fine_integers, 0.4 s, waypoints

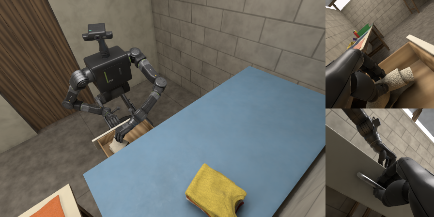R 304 -150 712, 88 0 -47, 47 0 88, 0, tips 15 42 123, 20 51 124, 4 49 124, -13 53 122, -28 57 110. L 467 -221 779, -2 -47 -88, 5 88 -47, 6, tips 15 -31 125, 23 -52 126, 4 -52 127, -13 -47 122, -27 -49 110. Base. Camera 1264 -354 1712, -61 39 -69, 61 79 -9
30440,-15018,71160,15600,15574,9346,0,1463,4176,12332,1999,5103,12399,416,4857,12406,-1260,5266,12191,-2840,5654,10993,46676,-22088,77864,-808,-30382,7579,598,1534,-3118,12478,2296,-5185,12590,400,-5246,12654,-1276,-4671,12222,-2711,-4897,10957,0,0,0

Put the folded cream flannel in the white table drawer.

30307,-14880,71369,15646,15558,9407,35,1829,6596,11165,1969,4015,11906,409,4512,12206,-1189,4855,12022,-2764,5392,10928,46641,-20290,77539,-828,-30375,7579,0,1644,-5217,11779,2046,-4012,12107,438,-4475,12291,-1254,-4701,12160,-2710,-4936,10955,21,-4,0
